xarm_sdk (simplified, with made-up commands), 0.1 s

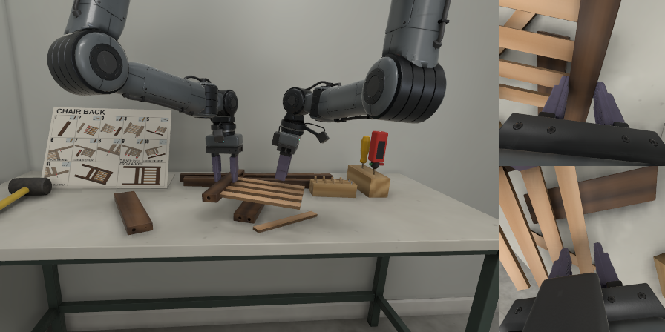R 296 -16 120, 0 16 -99, 100 -1 0, 37. L 250 138 105, 0 -7 -100, 0 100 -7, 39. Base. Camera -519 -120 349, 94 23 -25, 25 -97 4
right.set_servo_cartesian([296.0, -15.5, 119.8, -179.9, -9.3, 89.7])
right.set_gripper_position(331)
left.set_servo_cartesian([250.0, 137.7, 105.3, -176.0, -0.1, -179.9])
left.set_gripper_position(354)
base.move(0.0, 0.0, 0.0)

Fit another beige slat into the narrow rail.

right.set_servo_cartesian([296.0, -15.5, 130.8, -179.8, -9.2, 89.7])
left.set_servo_cartesian([250.2, 137.2, 106.3, -175.7, -0.2, -179.9])
left.set_gripper_position(0)
base.move(-0.1, -0.1, 0.0)
